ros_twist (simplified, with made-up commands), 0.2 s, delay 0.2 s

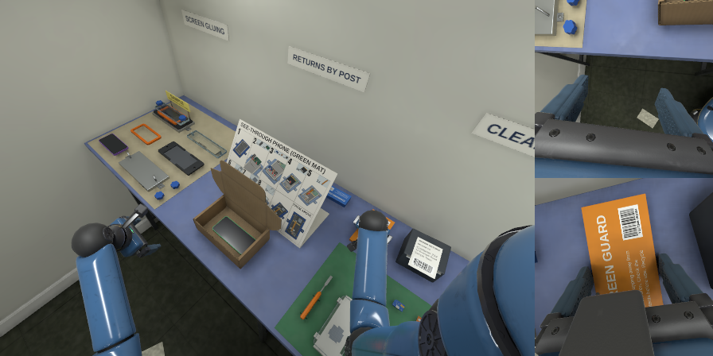R 454 -507 16, 27 -44 -86, -85 -53 0, 94. L 580 235 129, 50 -18 -85, -80 -47 -37, 94. Base. Camera 106 -21 829, 64 -18 -75, -27 -96 0

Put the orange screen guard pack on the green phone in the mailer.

right_twist: {linear: {x: -0.004, y: 0.001, z: -0.001}, angular: {x: 0.00, y: 0.00, z: 0.00}}
right_gripper: {position: 0.089}
left_twist: {linear: {x: 0.000, y: 0.000, z: 0.000}, angular: {x: 0.00, y: 0.00, z: 0.00}}
left_gripper: {position: 0.094}
cmd_vel: {linear: {x: 0.000, y: 0.000}, angular: {z: 0.00}}
